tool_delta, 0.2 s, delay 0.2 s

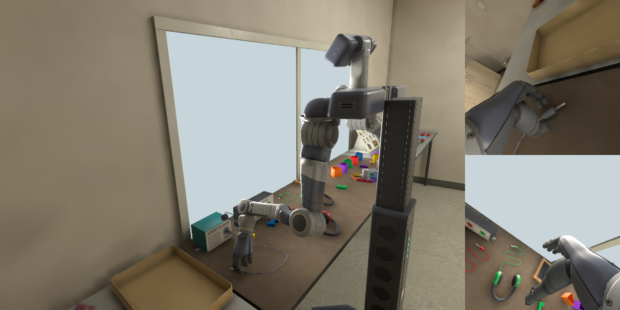R 485 260 1444, 0 100 0, -73 0 69, 96, tips 15 -12 123, 21 106 124, 4 106 125, -13 107 122, -28 104 102. L -14 701 879, 0 100 0, 30 0 95, 30, tips 15 -24 125, 24 -69 126, 7 -69 125, -10 -40 66, -21 -39 60. Base. Camera 1489, -2 25 97, 100 7 0

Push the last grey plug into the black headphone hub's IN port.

R500500500500500500500 L500500515500500500501t500500500i499500499m500500500r500500500l500500499 B500500500
